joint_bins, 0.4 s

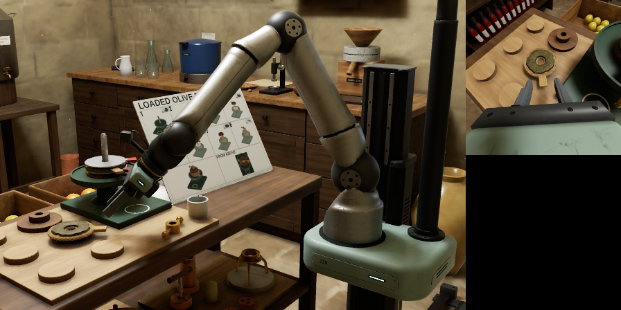R joints 75 24 45 118 83 -23 97, 487 -383 82, 47 -54 -70, -75 -66 0, 44. Torso joints 410. Base. Camera 1259 577 548, -76 -59 -28, -62 79 -1

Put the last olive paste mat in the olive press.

131 134 128 130 105 135 139 103 128 128 128 128
